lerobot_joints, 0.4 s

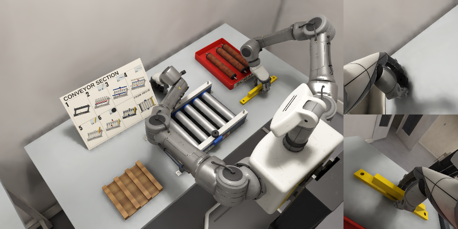R joints 92 72 -125 88 -57 84 14, 468 -416 36, 0 0 -100, -100 -3 0, 34, tips 14 26 134, 25 76 136, 7 77 136, -11 77 131. L joints 76 21 -82 67 45 -62 76, 813 -4 20, 0 0 -100, -100 -3 0, 46, tips 14 -20 134, 25 -82 135, 6 -82 135, -11 -82 131. Torso joints 695. Base. Camera -102 595 1303, 47 -34 -82, -62 -79 -3
{"right_j1.pos": 91.5, "right_j2.pos": 71.9, "right_j3.pos": -124.6, "right_j4.pos": 87.8, "right_j5.pos": -57.0, "right_j6.pos": 84.4, "right_j7.pos": 14.3, "right_grip.pos": 33, "right_thumb_x.pos": 14.4, "right_thumb_y.pos": 25.7, "right_thumb_z.pos": 134.4, "right_index_x.pos": 24.9, "right_index_y.pos": 75.8, "right_index_z.pos": 135.6, "right_middle_x.pos": 6.9, "right_middle_y.pos": 76.5, "right_middle_z.pos": 135.5, "right_ring_x.pos": -11.2, "right_ring_y.pos": 76.7, "right_ring_z.pos": 131.2, "left_j1.pos": 75.9, "left_j2.pos": 21.0, "left_j3.pos": -81.6, "left_j4.pos": 66.6, "left_j5.pos": 45.0, "left_j6.pos": -62.3, "left_j7.pos": 76.2, "left_grip.pos": 44, "left_thumb_x.pos": 13.5, "left_thumb_y.pos": -19.7, "left_thumb_z.pos": 133.9, "left_index_x.pos": 24.8, "left_index_y.pos": -81.7, "left_index_z.pos": 135.1, "left_middle_x.pos": 6.0, "left_middle_y.pos": -81.8, "left_middle_z.pos": 135.1, "left_ring_x.pos": -11.2, "left_ring_y.pos": -82.0, "left_ring_z.pos": 131.3, "t1.pos": 695.2, "forward.pos": 0.0, "left.pos": 0.0, "turn_left.pos": 0.0}

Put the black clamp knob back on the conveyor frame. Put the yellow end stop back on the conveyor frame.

{"right_j1.pos": 91.5, "right_j2.pos": 71.9, "right_j3.pos": -124.6, "right_j4.pos": 87.8, "right_j5.pos": -57.0, "right_j6.pos": 84.4, "right_j7.pos": 14.3, "right_grip.pos": 16, "right_thumb_x.pos": 16.1, "right_thumb_y.pos": 33.8, "right_thumb_z.pos": 134.4, "right_index_x.pos": 24.9, "right_index_y.pos": 65.4, "right_index_z.pos": 135.6, "right_middle_x.pos": 6.9, "right_middle_y.pos": 66.1, "right_middle_z.pos": 135.6, "right_ring_x.pos": -11.2, "right_ring_y.pos": 68.1, "right_ring_z.pos": 131.3, "left_j1.pos": 75.9, "left_j2.pos": 21.0, "left_j3.pos": -81.6, "left_j4.pos": 66.6, "left_j5.pos": 45.0, "left_j6.pos": -62.3, "left_j7.pos": 76.2, "left_grip.pos": 31, "left_thumb_x.pos": 14.3, "left_thumb_y.pos": -29.2, "left_thumb_z.pos": 133.0, "left_index_x.pos": 24.6, "left_index_y.pos": -73.7, "left_index_z.pos": 135.1, "left_middle_x.pos": 6.5, "left_middle_y.pos": -75.9, "left_middle_z.pos": 134.7, "left_ring_x.pos": -11.2, "left_ring_y.pos": -72.8, "left_ring_z.pos": 131.3, "t1.pos": 695.2, "forward.pos": 0.0, "left.pos": 0.0, "turn_left.pos": 0.0}
